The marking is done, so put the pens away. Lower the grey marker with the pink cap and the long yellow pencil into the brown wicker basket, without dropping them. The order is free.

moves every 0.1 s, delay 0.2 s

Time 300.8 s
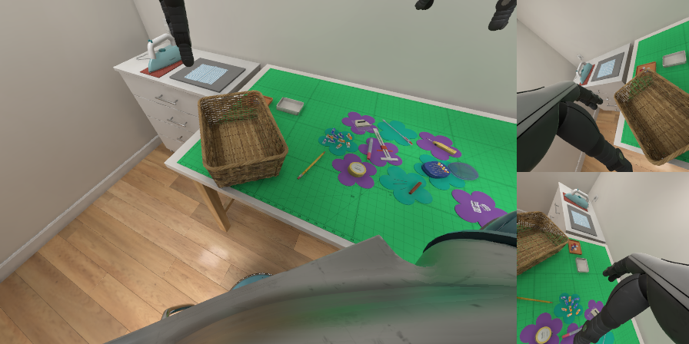C554 R576516340500600500468500595096t515488623i521606624m504606625e623519284 L472522327500600500532500405096t515512623i521394624m504394625e417493270

hold
Rm500498500
Ri498500500m500481499
Ri496500500m500456485
Ri495500500m501446462
Rm502460457
Ri498500500m502484470
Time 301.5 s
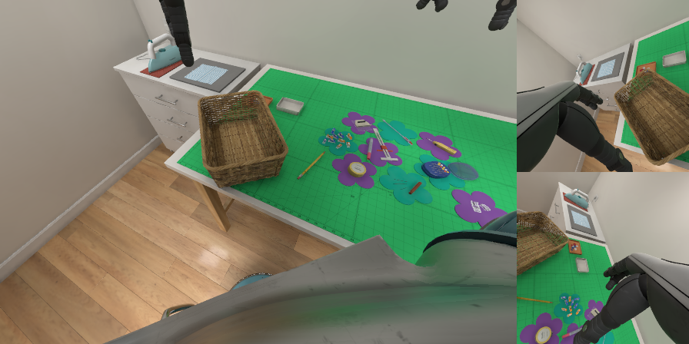C554 R576516340500600500468500595085t515488623i518605624m504571616e623519284 L472522328500600500532500405096t515512623i521394624m504394625e417493270

Rm501496488
Rm500499494
Ri500499500m500500495
R502507502500503500500t500506501i500494501
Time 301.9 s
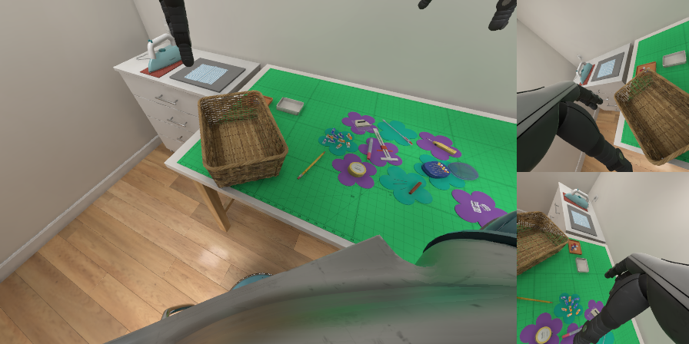C554 R576516340500600500468500595072t515488623i516605624m506544579e623519284 L472522328500600500532500405096t515512623i521394624m504394625e417493270

R506518505500508500500t500511501i500489501
R511531508500516499500t500512501i500486498
R515541511501525499500t500511499i499486492
R515546513501531499500t500511493i500487484
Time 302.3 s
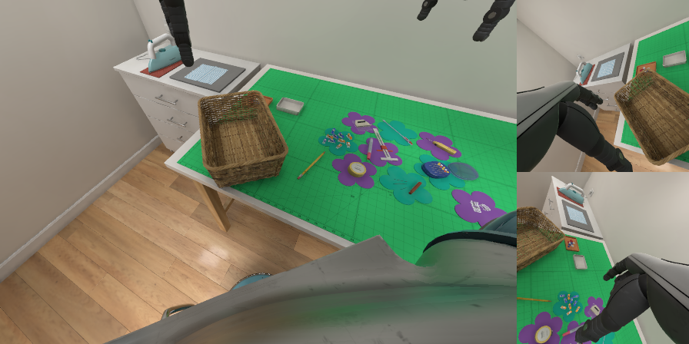C554 R578521341500600500476500597059t515496624i516596625m506544574e624521284 L472522328500600500532500405096t515512623i521394624m504394625e417493270

R515545512501534499500t500513485i501489486
R514542511501534498500t500510484i501490491
R513539511502534498500t500508489i501490497
R512537511502534499500t501511495i501494499
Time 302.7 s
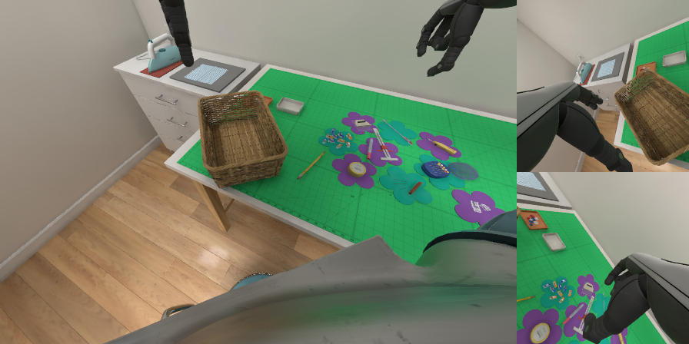C554 R583538346502600500515499599036t516511617i516578610m506544574e626529282 L472522328500600500532500405096t515512623i521394624m504394625e417493270

R512536510501534499500t502510498i501495500
R512535510501535499500t501508499i500496500
R511535510501535498500t500498499i500497499
R511536510502534498500t500505498i502491496m500500498
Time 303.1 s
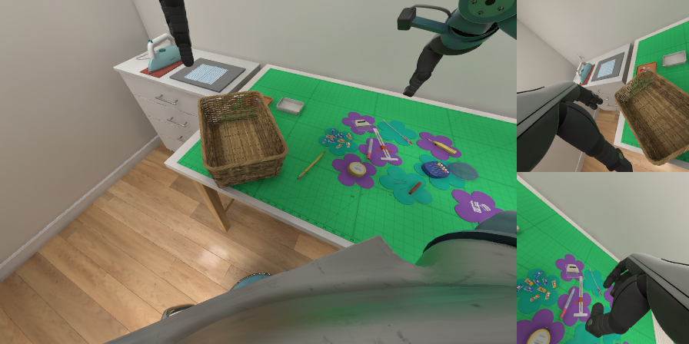C554 R590556351504600500565497576017t517524606i517568607m506544574e625529284 L472522328500600500532500405096t515512623i521394624m504394625e417493270

R512536510502534499500t500501500i500499500m500500501e485492521
R513537510502535499500m500500501e483492523
R512537510502535499500t501501500i500499501m500500501
R512540511501534499500t501509497i502491496m500500497
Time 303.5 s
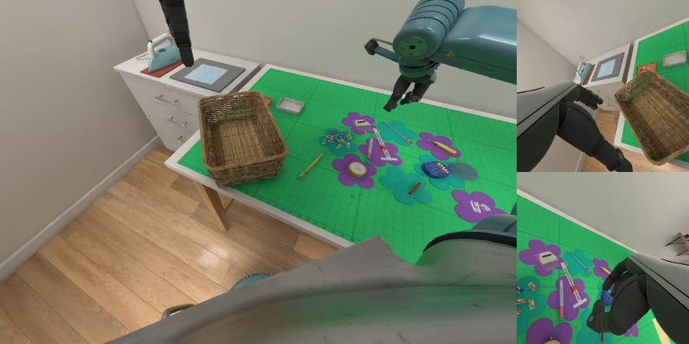C554 R594569354506600499591494540011t517528605i518563605m506544573e620527293 L472522328500600500532500405096t515512623i521394624m504394625e417493270

R514543512501534499500t500501501i499502501m500499500
R515548512501533499500i499505502m500500501
R516553513502532498500
R516555514502524499500
